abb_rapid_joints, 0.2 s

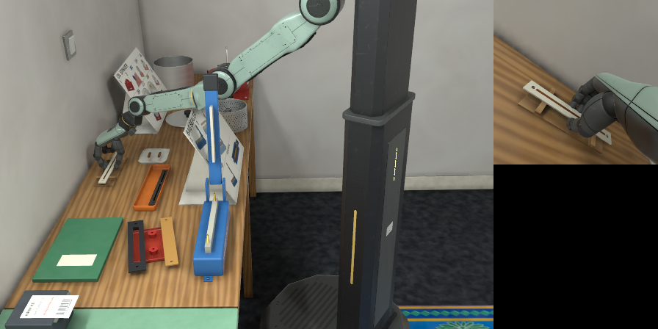R joints -18 45 32 16 -39 -24, 798 291 31, 5 3 -100, 83 55 6, 20, tips 20 36 148, 31 75 150, 8 76 149, -13 48 76. Torso joints 691. Base. Camera -689 1413 941, 54 -71 -46, -81 -59 -4
MoveAbsJ [-18.2,45.3,32.1,15.8,-38.8,-24.2], vmax, fine, tool0;
g_MoveTo 20.5;
Set_thumb [19.6,36.1,148.0];
Set_index [30.6,75.4,149.6];
Set_middle [7.8,75.9,149.0];
Set_ring [-13.3,48.5,76.1];
Set_torso [691.3];
Set_base [0.0,0.0,0.0];

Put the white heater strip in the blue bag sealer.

MoveAbsJ [-18.2,44.8,34.1,15.2,-40.6,-23.3], vmax, fine, tool0;
g_MoveTo 5.3;
Set_thumb [21.5,59.8,140.1];
Set_index [28.8,62.5,145.8];
Set_middle [7.9,65.2,145.3];
Set_ring [-13.3,48.5,73.2];
Set_torso [690.5];
Set_base [0.3,0.0,0.0];
